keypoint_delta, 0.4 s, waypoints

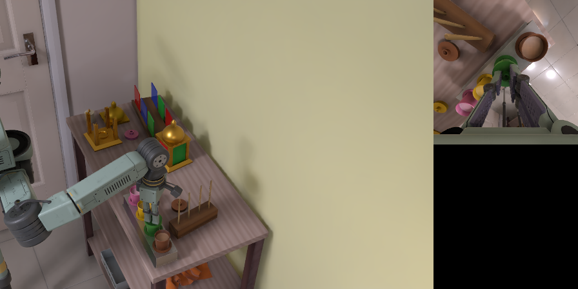R -97 1176 1052, 0 100 0, -28 0 -96, 14. Base. Camera 1288, 5 64 76, 100 -8 0

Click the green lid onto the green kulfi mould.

R501494499503499514495499486 B500500500
